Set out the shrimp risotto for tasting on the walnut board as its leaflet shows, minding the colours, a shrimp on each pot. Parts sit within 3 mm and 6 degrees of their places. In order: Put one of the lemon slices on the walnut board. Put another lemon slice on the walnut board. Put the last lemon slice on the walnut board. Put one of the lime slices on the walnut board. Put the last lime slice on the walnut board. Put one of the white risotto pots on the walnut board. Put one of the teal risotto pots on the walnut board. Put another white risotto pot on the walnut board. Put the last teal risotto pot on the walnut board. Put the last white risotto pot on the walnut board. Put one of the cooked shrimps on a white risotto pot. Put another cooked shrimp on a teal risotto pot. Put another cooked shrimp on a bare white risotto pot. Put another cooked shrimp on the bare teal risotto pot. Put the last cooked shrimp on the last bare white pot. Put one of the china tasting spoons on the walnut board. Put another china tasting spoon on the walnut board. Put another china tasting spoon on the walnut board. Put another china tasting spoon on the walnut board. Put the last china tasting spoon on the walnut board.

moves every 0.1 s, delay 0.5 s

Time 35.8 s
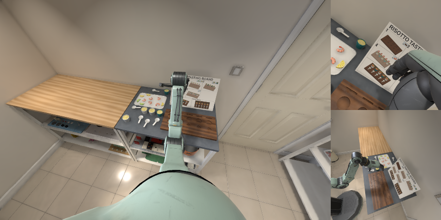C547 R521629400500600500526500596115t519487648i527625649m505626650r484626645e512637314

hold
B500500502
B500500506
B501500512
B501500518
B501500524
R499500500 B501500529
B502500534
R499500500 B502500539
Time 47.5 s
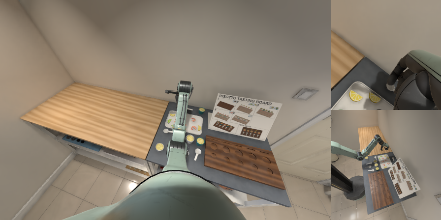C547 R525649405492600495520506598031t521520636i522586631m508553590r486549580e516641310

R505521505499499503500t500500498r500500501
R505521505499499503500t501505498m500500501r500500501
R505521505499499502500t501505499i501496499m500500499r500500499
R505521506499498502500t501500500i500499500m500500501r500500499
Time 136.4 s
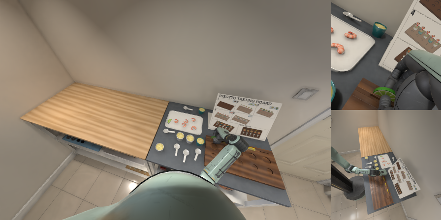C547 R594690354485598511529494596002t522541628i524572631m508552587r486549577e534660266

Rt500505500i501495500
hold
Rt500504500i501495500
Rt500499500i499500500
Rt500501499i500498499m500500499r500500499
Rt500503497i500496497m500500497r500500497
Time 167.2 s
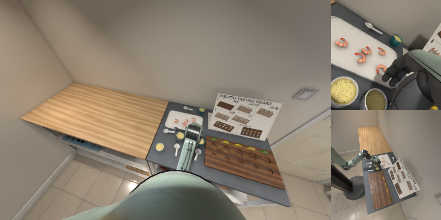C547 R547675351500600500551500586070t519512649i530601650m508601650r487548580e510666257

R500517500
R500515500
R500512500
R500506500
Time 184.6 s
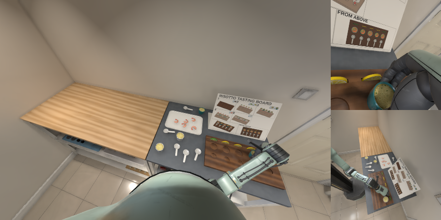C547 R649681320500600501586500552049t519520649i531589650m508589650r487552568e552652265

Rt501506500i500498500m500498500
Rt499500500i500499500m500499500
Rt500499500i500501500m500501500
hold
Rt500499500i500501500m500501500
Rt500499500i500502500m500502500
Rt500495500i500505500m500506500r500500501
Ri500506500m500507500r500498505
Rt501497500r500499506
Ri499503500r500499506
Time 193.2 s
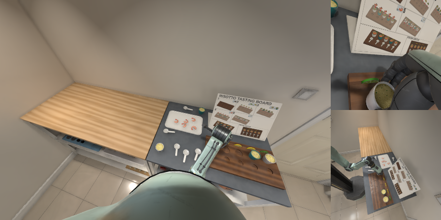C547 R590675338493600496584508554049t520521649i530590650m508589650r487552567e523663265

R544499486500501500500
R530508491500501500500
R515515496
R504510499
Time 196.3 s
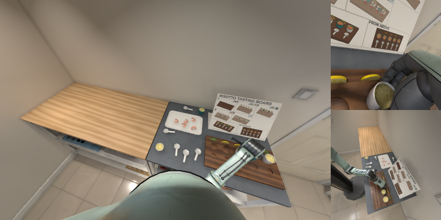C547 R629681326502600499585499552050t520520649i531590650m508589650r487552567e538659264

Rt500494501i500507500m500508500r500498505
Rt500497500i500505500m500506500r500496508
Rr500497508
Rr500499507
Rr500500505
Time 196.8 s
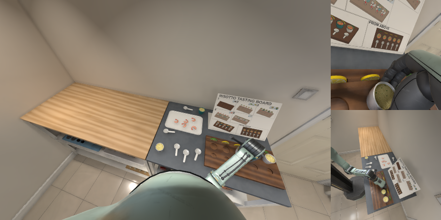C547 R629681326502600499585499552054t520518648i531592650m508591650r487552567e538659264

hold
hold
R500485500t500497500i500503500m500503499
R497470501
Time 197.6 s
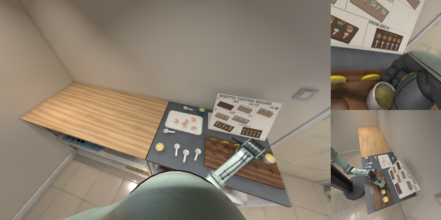C547 R629681326502600499585499552064t520514648i531597650m508598650r487549579e538659264

R449501519501499500500
R449504519500499500500
R450504520500499500500
R451504522501499499500
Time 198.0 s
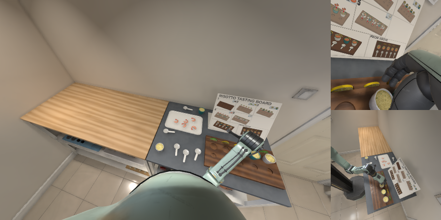C547 R619668330503600500585498552069t519512648i531600650m508601650r487549579e538658267

R453505526
R457505530501499500500
R466504537501498500500
R476505545501498500500
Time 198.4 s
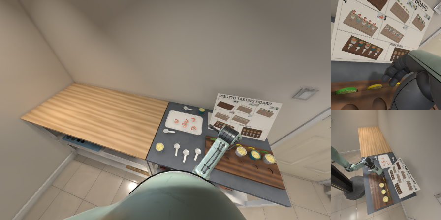C547 R597668338504600501585496553069t519512648i531600650m508601650r487549579e526662266

R487505550
R495505552501499499500
R499504553502499499500
R502504553502499499500
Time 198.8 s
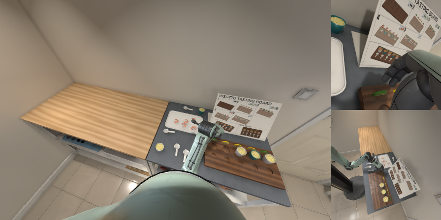C547 R577670350506600502584494554069t519512648i531600650m508601650r487549579e518663266

R505504553502498499500
R507504553
R508504552503499499500
R510503551503499498500
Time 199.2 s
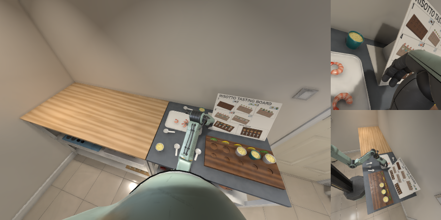C547 R572672372507600503583493555069t519512648i531600650m508601650r487549579e518660278

R514502546
R517502542502499499500
R517504535
R516506527
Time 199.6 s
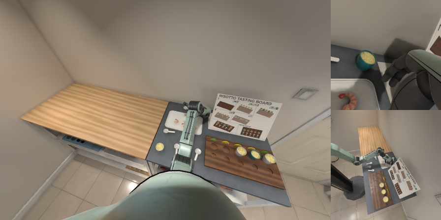C547 R573674396508600504582491557069t519512648i531600650m508601650r487549579e521651294

R512505517502500499500
hold
R503500500
hold
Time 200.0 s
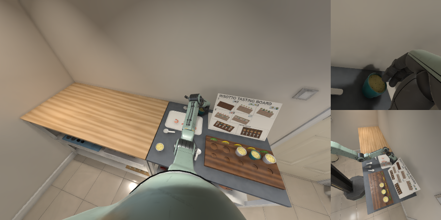C547 R579676417509599505581490558069t519512648i531600650m508601650r487549579e526638310

hold
hold
hold
R501500500
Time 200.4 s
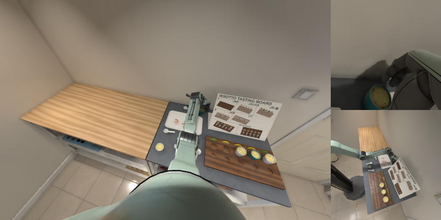C547 R583678423510599506581488558069t519512648i531600650m508601650r487549579e528631316

hold
hold
R501500501
R504502503
R506505504
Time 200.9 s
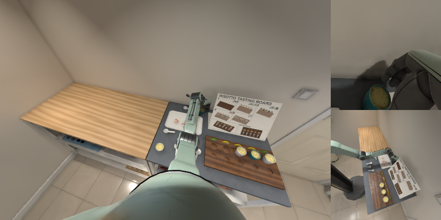C547 R583678423510599507581488558069t519512648i531600650m508601650r487549579e529631316

R504510503
R501515501
R500514500
R500510499
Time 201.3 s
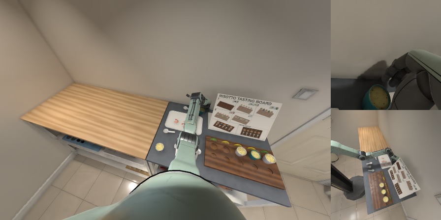C547 R583678423510599507581488558069t519512648i531600650m508601650r487549579e529631316

R500505499
R500502500
hold
hold
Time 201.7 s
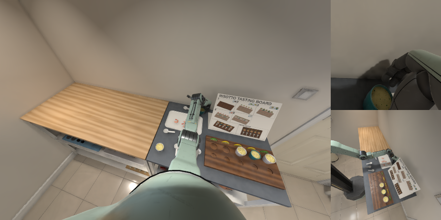C547 R585682424510599507581488558069t519512648i531600650m508601650r487549579e530629318

hold
hold
hold
R499499500
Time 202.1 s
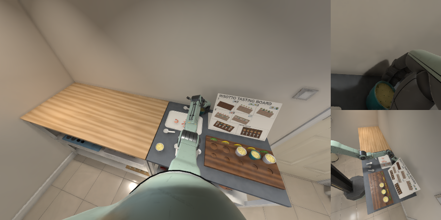C547 R585685424510599507581488558069t519512648i531600650m508601650r487549579e530629318

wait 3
Rt500505500i500496500m500496500
Rt500506500i500495500m500495500
Rt500506500i500495500m500495500
Rt500504500i500495500m500495500
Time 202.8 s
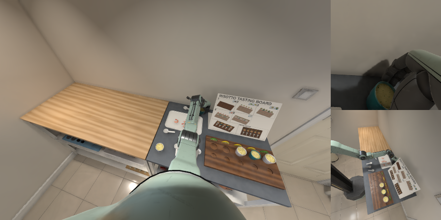C547 R585685424510599507581488558069t519512648i531600650m508601650r487549579e530629318

Rt500504500i500495500m500495500
Rt500504500i500495500m500495500
Ri500495500m500495500
Rt500499500i500499500m500500499
Rt500503500i500499500m500498499
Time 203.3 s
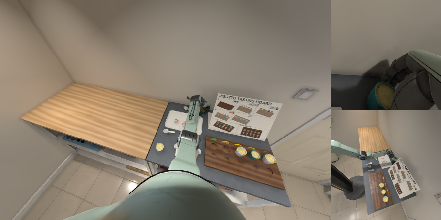C547 R585685424510599507581488558059t520517648i531595650m508596650r487549579e530629318

Rt500508499i500498499m500497499r500500497
Rt500511499i499496499m500495499
Rr500500496
R500496499t501510499i499495500m500494499r500500497
R500488499r500500497
R495485493r500500497
R487486483r500501497
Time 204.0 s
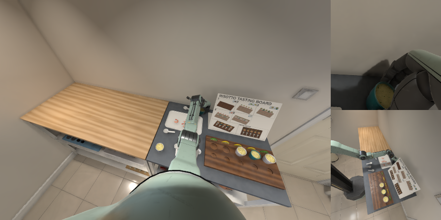C547 R585685424510599507581488558051t520520649i531590650m508591650r487549579e530629318

R480490476500500501500
R475492470499500501500r500501497
R473496465498501501500
R472498461r500501497
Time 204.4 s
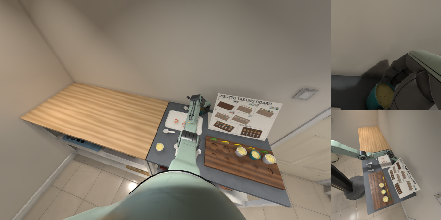C547 R585683424510599507581488557050t520521649i530590650m508591650r487549574e530630317

R473497458499501502500
R476497455498501502500
R480497454498501502500t500510499m500495499r500501499
R486497452498501502500
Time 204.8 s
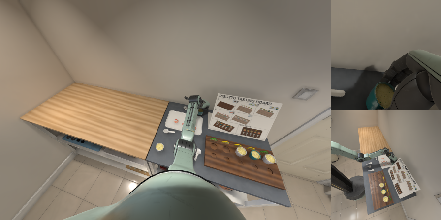C547 R577678414509599507581488557050t520521649i530590650m508590650r487550571e525640308

R491497450498501502500
R499497449497501502500
R508496450497501502500
R517496453498501502500
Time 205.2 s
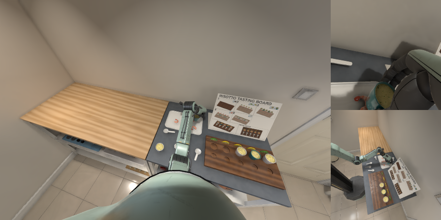C547 R565676396508599506582490556050t520521649i530590650m508590650r487551568e518652293

R524497456498502502500
R531497459
R535496463498501502500
R539496467
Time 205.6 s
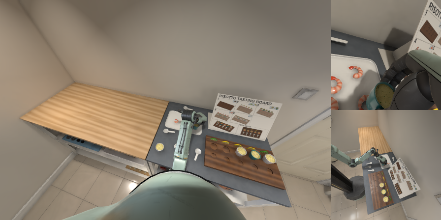C547 R561675374506600505583492555050t520521649i530589650m508590650r487552567e514660277

R541497470498501501500
R544497473
R546497478499501501500
R546498481
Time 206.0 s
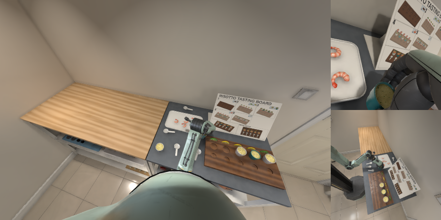C547 R569673356504600503584495554050t520521649i530589650m508590650r487552567e515664266

R544501482499501500500
R532508487
R517514493
R506511497500501499500
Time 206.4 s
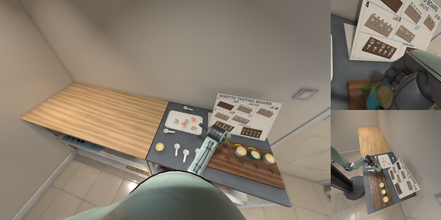C547 R589672340501600501585499553050t519521649i530589650m508590650r487552567e521663264

hold
hold
R499504501
R499508502
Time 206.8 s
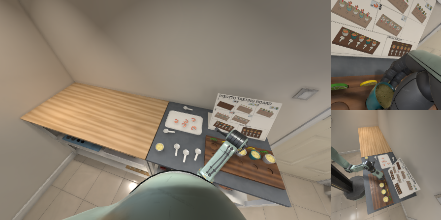C547 R607673333499600500585501553050t519521649i530589650m508590650r487552567e529661265

R499508502500500501500
R500506501
R501503500
R502501500500500499500
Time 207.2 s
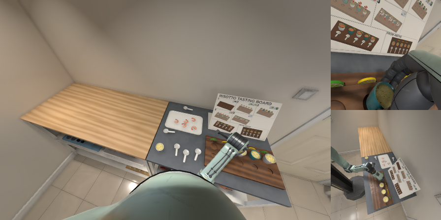C547 R609676332500600500586500552050t519521649i530589650m508590650r487552567e529662263

R501501500501500497500
R499501500503500495500
R497501499504500494500
R496501498505500493500
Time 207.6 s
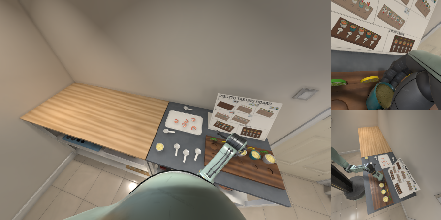C547 R609680332499600500586501552050t519521649i530589650m508590650r487552567e528662263

R497502498503500495500
hold
hold
R500501500
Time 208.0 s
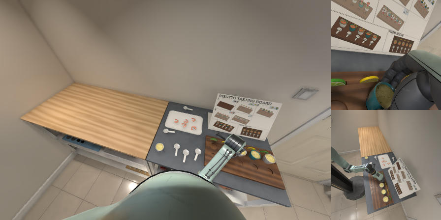C547 R609680333503600502585496552050t519520649i530589650m508590650r487552567e526663261

hold
hold
R500500500t501508499i500497500m500497500
Rt500503500i500499500m500499500
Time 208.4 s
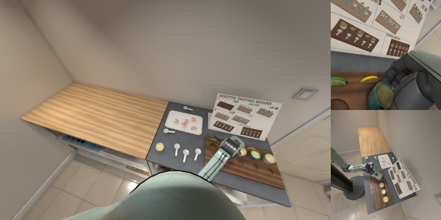C547 R609681332510599506585488552050t519521649i530589650m508590650r487552567e521664258

Rt500499500i500501500m500500499
Rm500500499
Rt500499500i500501500m500501500
Rt500499500i500501500m500501500
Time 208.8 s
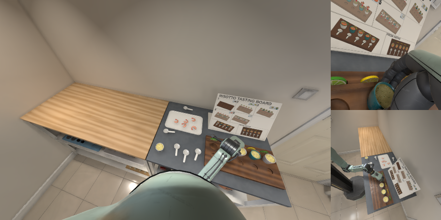C547 R609681332510599506585488552050t519521649i530589650m508590650r487552567e521664257

Rt500497500i500503500m500503500
Rt500494500i500507500m500506500r500499503
Rt500496500r500499506
Rm500503500r500499506
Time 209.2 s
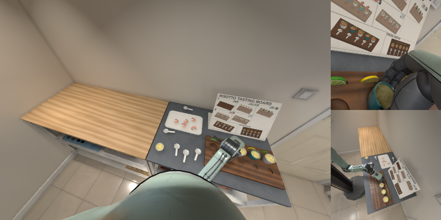C547 R609681332510599506585488552053t519519649i531591650m508591650r487552567e521664257

Rr500499507
Rr500499506
Rr500498505
Rr500499503
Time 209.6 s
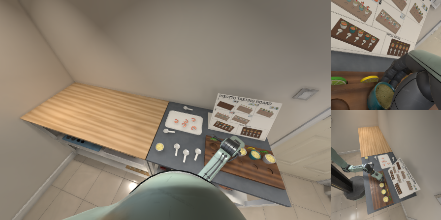C547 R609681332510599506585488552059t519516649i531594650m508595650r487551568e521664258

Rt500501500
R499498500t500498500i500502500m500502500
R498487500i500503500m500503500
R493477500
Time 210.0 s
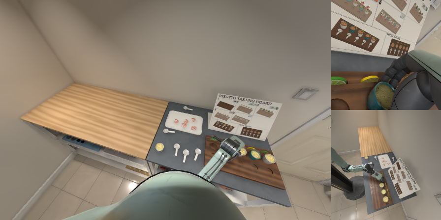C547 R609681332510599506585488552065t519514649i531598650m508598650r487549577e521664258

R477479501500498501500
R460487501499497501500
R451494501499497501500
R449498501499496502500
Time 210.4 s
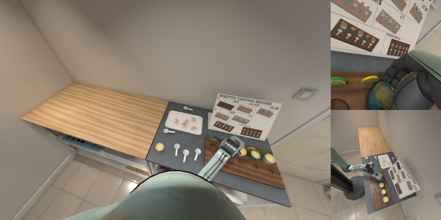C547 R608680332510599506585489552066t519513649i531599650m508599650r487548580e521664257

R450500501499496502500
R451501501499496502500
R450502502498496502500
R449501502498496502500
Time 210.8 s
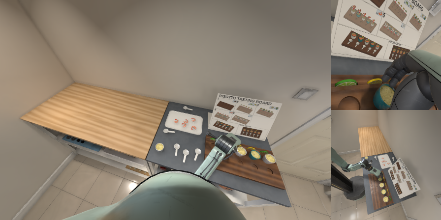C547 R596672332509599506584489554069t519512649i531601650m508600650r487548580e519665257

R449501501499496502500
R450501501499496502500
R450501501499497503500
R450501502499497503500
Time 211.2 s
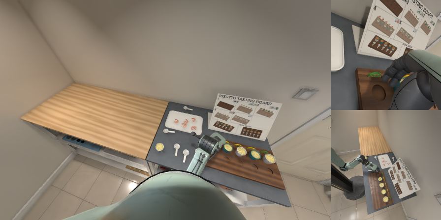C547 R574672333507600505581491559069t519512649i531601650m508600650r487548580e509666250

R450501502499496502500
R450501502499496502500
R450501501498496502500
R450501501498496502500
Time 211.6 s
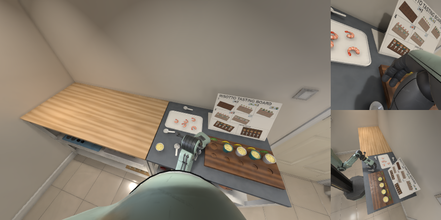C547 R551672333506600504577493563069t519512649i531601650m508600650r487548580e504667243

R449501502499496502500
R449501502499496502500
R450501501498496502500
R453501501498496502500
